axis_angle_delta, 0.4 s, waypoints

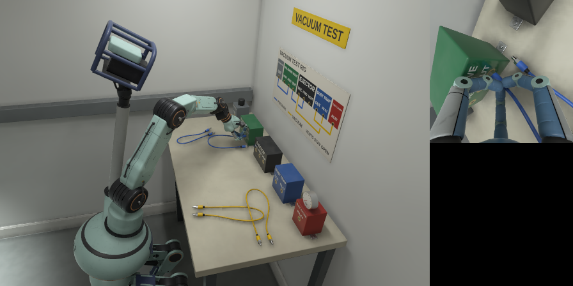R 579 327 51, 60 1 -80, -80 -3 -60, 2, tips 0 -5 129, 10 4 134, -10 4 134. Base. Camera 79 -973 911, 22 81 -55, 97 -24 2

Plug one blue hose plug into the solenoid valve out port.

position: 0.1 0.0 0.0; rotation: 0.70 0.58 0.41 0.1; gripper: 2.1; thumb: 0.0 -1.4 0.4; index: 0.7 0.6 -0.1; middle: -0.6 0.6 -0.2
base: 0.0 0.0 0.0
